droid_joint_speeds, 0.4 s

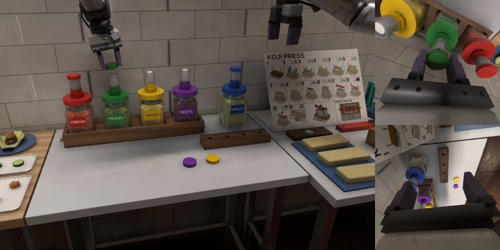R joints -27 -1 -38 137 -19 -115 -53, 160 -60 350, 0 1 -100, -98 17 1, 94. L joints 26 62 -55 89 72 -64 15, 417 438 269, -2 -14 -99, 9 99 -14, 42. Torso joints 699. Base. Camera -560 677 515, 79 -43 -44, -47 -88 0

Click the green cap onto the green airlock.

[0.00, 0.00, 0.00, 0.00, 0.00, 0.00, 0.00, 0.00, 0.06, 0.00, -0.07, -0.04, 0.03, 0.03, -0.01, 0.65, 0.001, 0.000, 0.000, 0.000]
